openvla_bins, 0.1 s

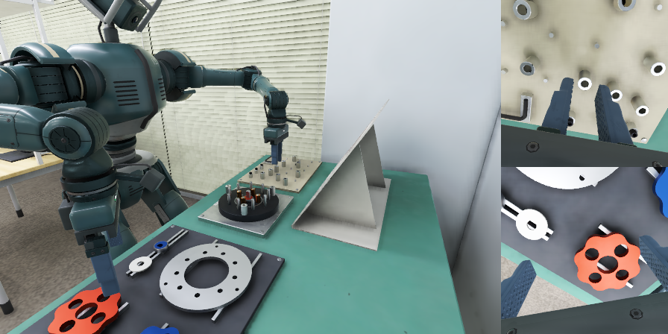R -221 149 429, 4 93 36, 38 32 -87, 110. L 95 -27 962, 3 94 35, -46 33 -82, 25. Base. Camera 363, -3 -94 -35

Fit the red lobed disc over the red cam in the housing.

124 135 123 128 128 128 254 128 128 128 128 128 128 57 128 128 128
